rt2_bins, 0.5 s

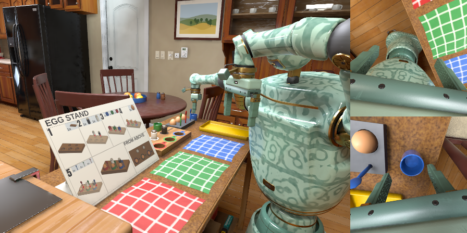R 72 -822 857, -1 2 -100, -52 -86 -1, 71. L 348 13 1064, 0 0 -100, 0 -100 0, 110. Base. Camera 788 571 1252, -37 -89 -28, -93 37 4

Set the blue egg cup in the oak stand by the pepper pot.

0 127 128 125 128 128 128 89 128 128 128 128 128 128 0 128 128 128
